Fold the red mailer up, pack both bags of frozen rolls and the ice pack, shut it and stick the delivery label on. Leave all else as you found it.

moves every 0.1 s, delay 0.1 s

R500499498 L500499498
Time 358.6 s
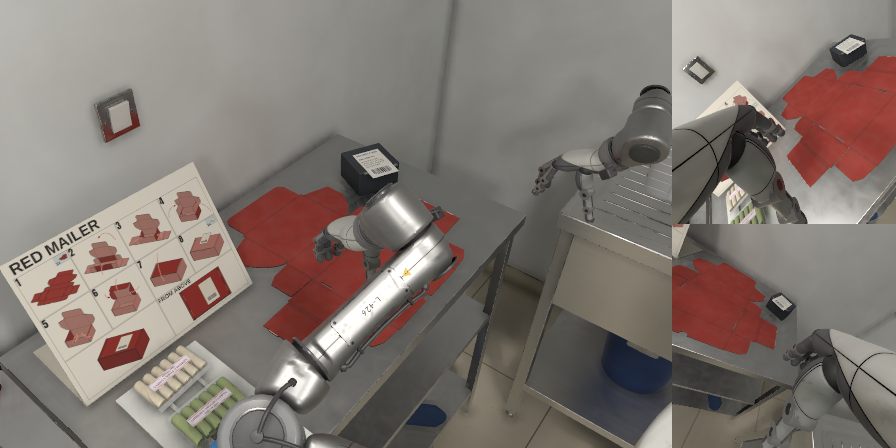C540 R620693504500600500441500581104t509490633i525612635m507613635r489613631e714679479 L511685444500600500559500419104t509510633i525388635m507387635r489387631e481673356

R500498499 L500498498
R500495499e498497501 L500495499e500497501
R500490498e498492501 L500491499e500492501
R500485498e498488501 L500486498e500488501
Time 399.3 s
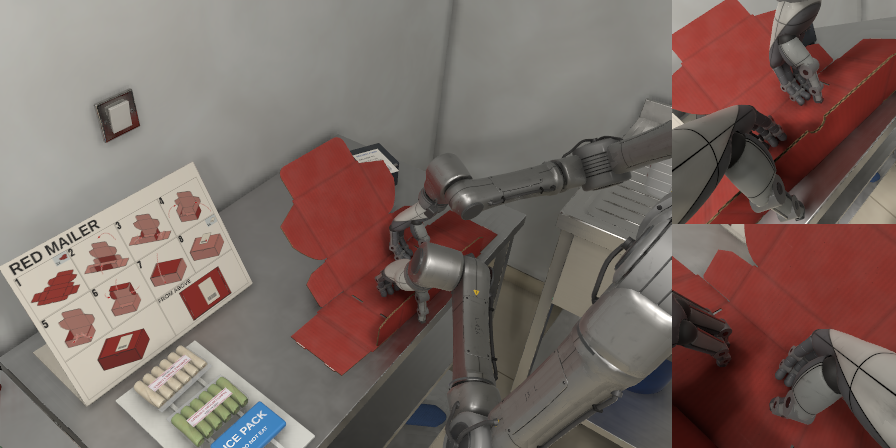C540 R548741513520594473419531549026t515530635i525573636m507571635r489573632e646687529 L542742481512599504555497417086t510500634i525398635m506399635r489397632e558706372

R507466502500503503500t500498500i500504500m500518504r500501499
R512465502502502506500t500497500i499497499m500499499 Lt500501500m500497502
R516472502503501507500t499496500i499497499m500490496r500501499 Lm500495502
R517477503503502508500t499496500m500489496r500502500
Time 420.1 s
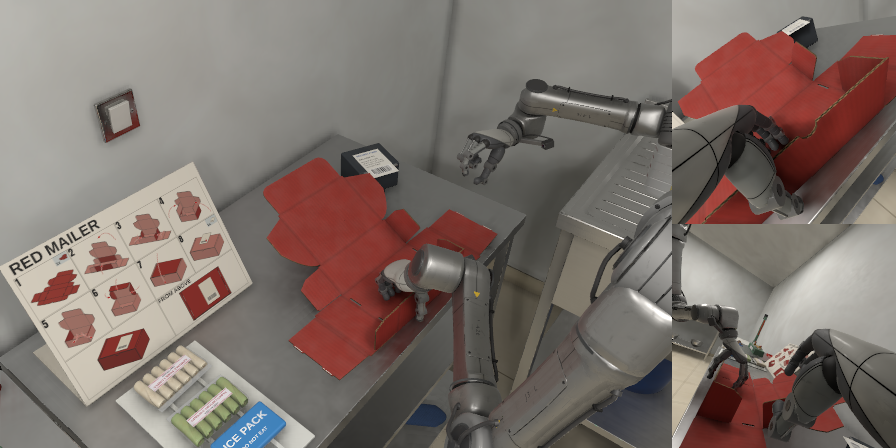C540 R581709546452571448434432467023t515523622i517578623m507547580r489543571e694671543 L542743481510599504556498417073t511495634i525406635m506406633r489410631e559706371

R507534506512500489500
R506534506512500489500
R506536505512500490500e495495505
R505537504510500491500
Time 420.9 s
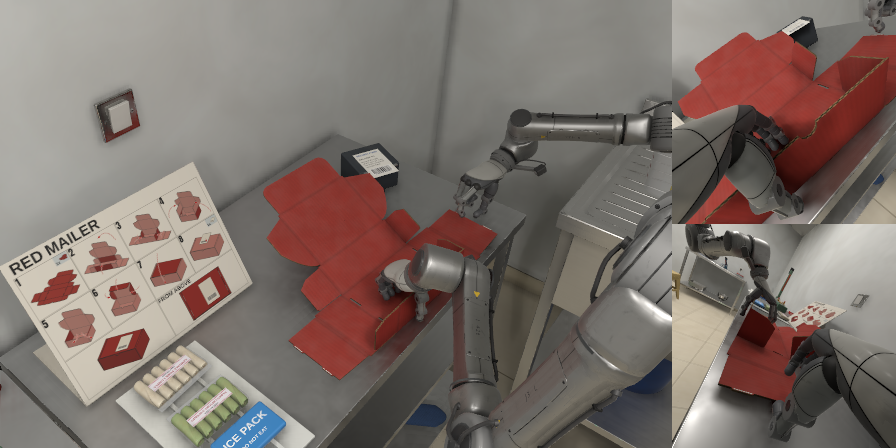C540 R586740550471590468422458453023t515523622i517578623m507547580r489543571e689673543 L542743481510599504556498417073t511495634i525406635m506406633r489410631e559706371

R494505493
R491500490
R492493490
R495485494
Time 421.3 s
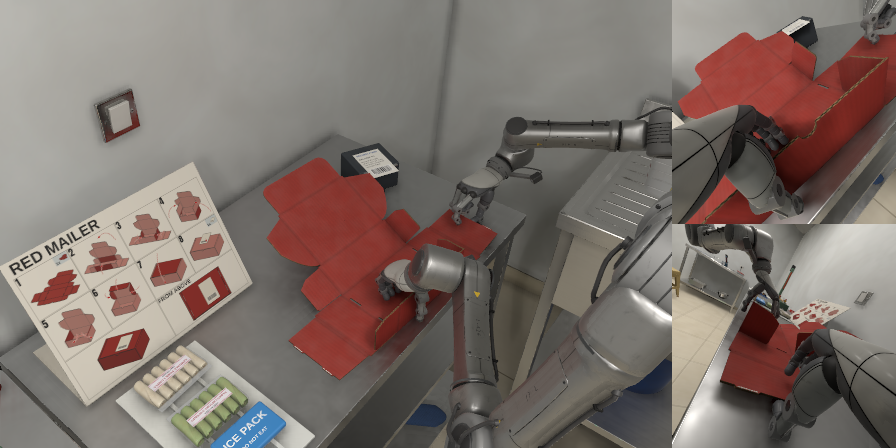C540 R583744547472591469422459453024t515523622i517578623m507547580r489543571e687676542 L542743481510599504556498417073t511495634i525406635m506406633r489410631e559706371

R497481495e504490506
R496481494
R495481493
R492481490
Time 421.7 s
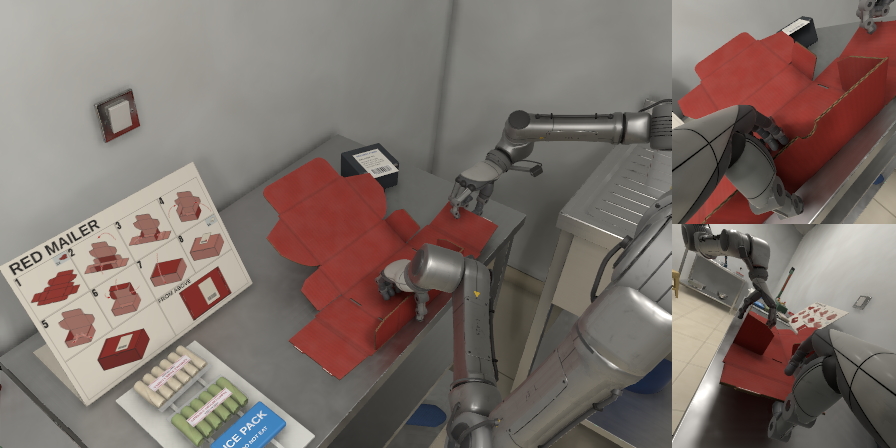C540 R581736545471591469422459453024t515523622i517578623m507547580r489543571e688672544 L542743481510599504556498417073t511495634i525406635m506406633r489410631e559706371

R488476486
R483470481
R481467479
R481467478
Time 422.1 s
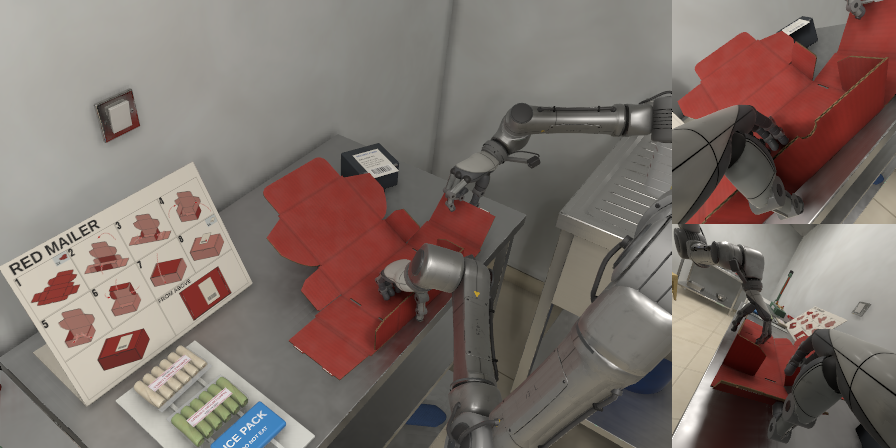C540 R575725539471591469422459453025t515522622i517578623m507547580r489543571e689669546 L542743481510599504556498417073t511495634i525406635m506406633r489410631e559706371

R479471476499500501500t500502500e490490508
R477474474498500502500
R476477473497500502500
R476479472497500503500
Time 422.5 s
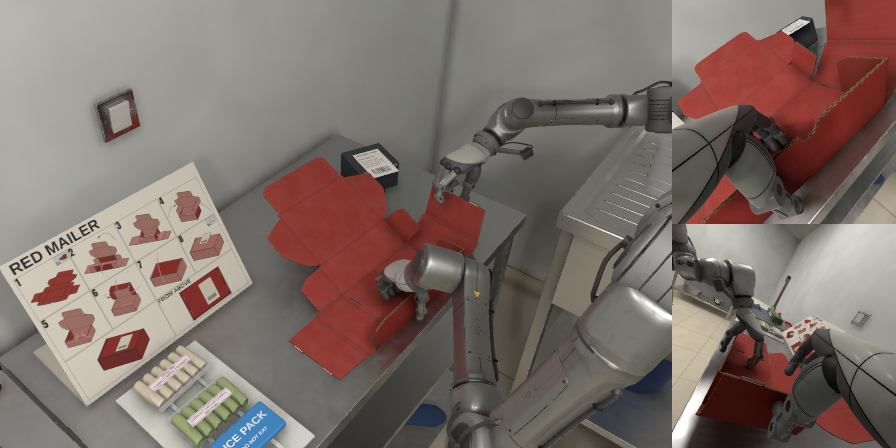C540 R566713529470590467422457453024t515522622i517578623m507547580r489543571e685664549 L542743481510599504556498417073t511495634i525406635m506406633r489410631e559706371

R474484471496500504500
R473491469495500505500t501502500
R472495468494500506500
R477496474494501506500e483517491
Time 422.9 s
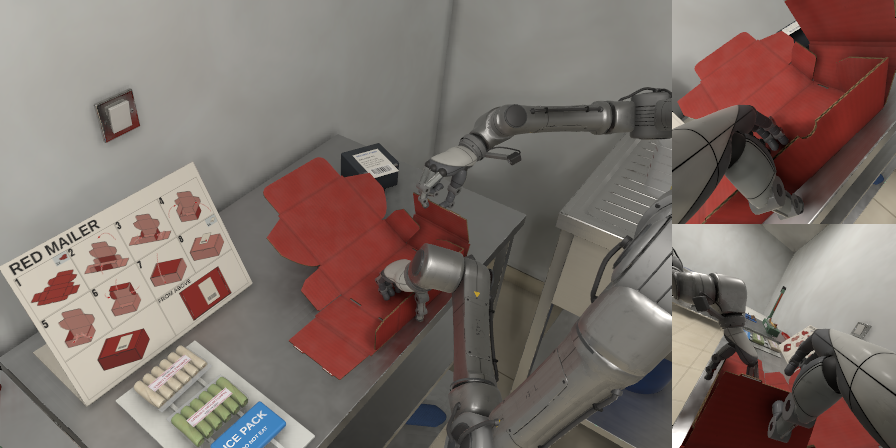C540 R555708516465585461425450456024t515523622i517578623m507547580r489543571e677668548 L542743481510599504556498417073t511495634i525406635m506406633r489410631e559706371

R500494499493501507500
R525494526492500508500
R538499540491500508500
R540505542492500508500
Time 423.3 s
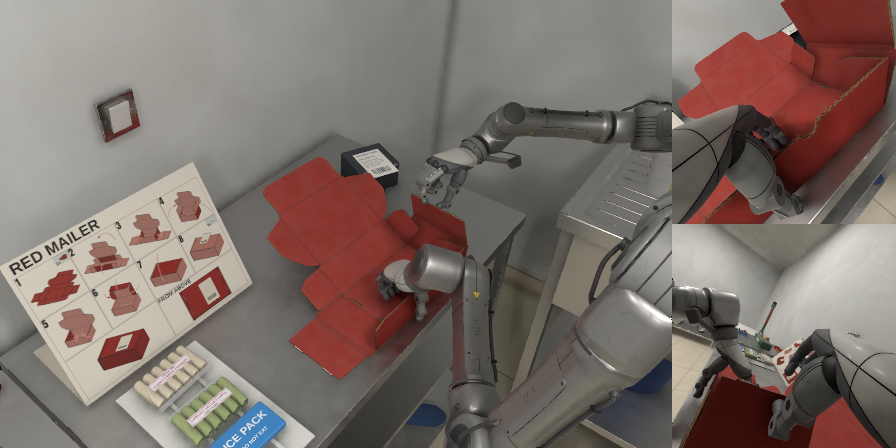C540 R557705519457577453431438463023t515524622i517578623m507547580r489543571e679673545 L542743481510599504556498417073t511495634i525406635m506406633r489410631e559706371

R538511540495500505500
R537513538497499502500t500499500e515501495
R536506539e514492502
R534496537e514488506
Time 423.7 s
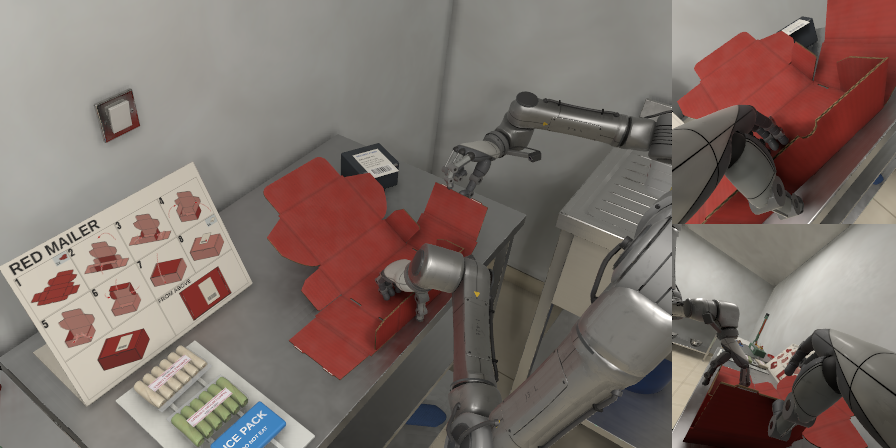C540 R573709536452570448435431467023t515523622i517578623m507547580r489543571e689677540 L542743481511599504556498417073t511495634i525406635m506406633r489410631e559706371

R523494523
R509497508
hold
hold
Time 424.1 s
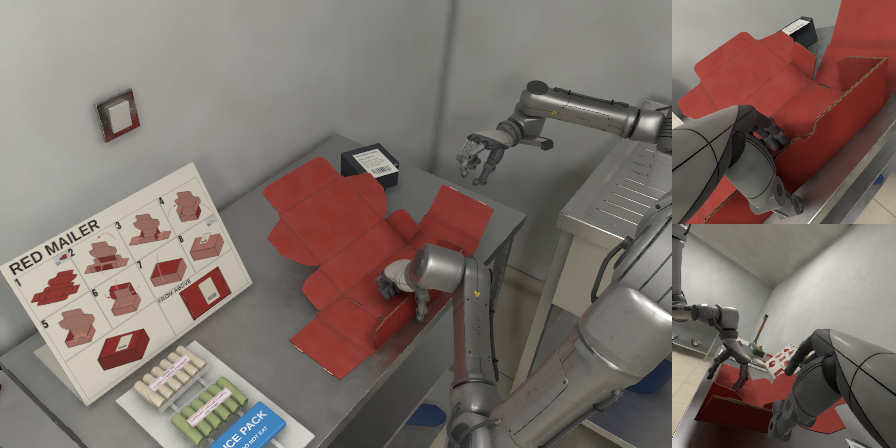C540 R580708544452570448435431467023t515523622i517578623m507547580r489543571e693674541 L542743481510599504556498417073t511495634i525406635m506406633r489410631e559706371

hold
Rt499497503i500504504m500500504r500500501
Rt497489509i501515511m499505524r500498514
Rt495477511i504526511m498530546r499508540
R500499499t495474507i505523506m499557546r498548556
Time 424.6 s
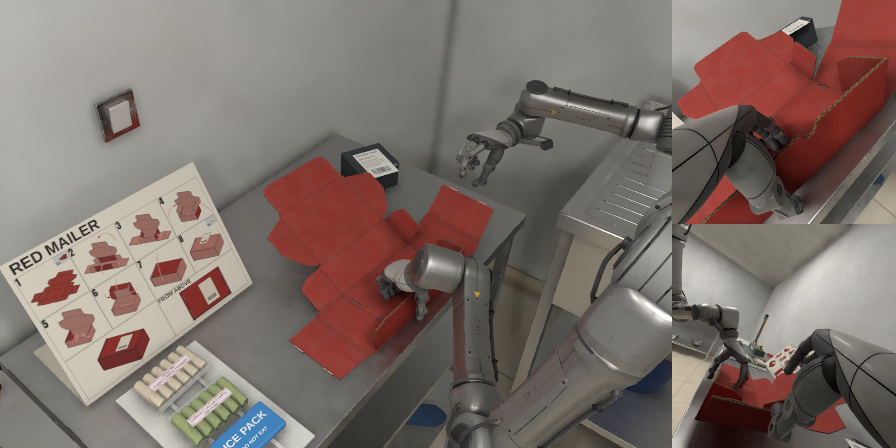C540 R580708544452571448435432467032t514518627i517586630m507547590r489542576e693674541 L542743481510599504556498417073t511495634i525406635m506406633r489410631e559706371

Rt497480501i506515500m501552526r499567541
Ri504507499m502534506r501554515
Rm501515500
Ri501501500r501509498
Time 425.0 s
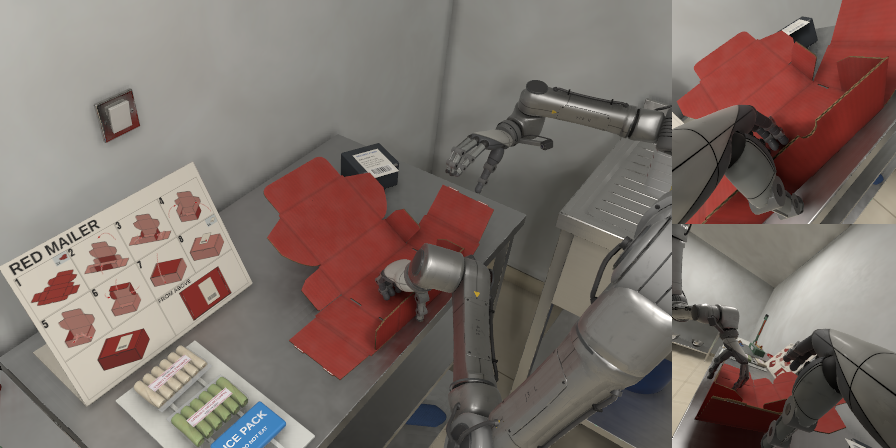C540 R580708544452571448435432467101t509492633i524611635m506606636r488604633e693674541 L542743481510599504556498417073t511495634i525406635m506406633r489410631e559706371

R500499498501501499500t500501500i501498500m500501500r500503499
R498495495505502494500t500501500
R496491492509502488500t500502500i500499500r500499500
R496489491511503485500i500499500m500498500r500498500
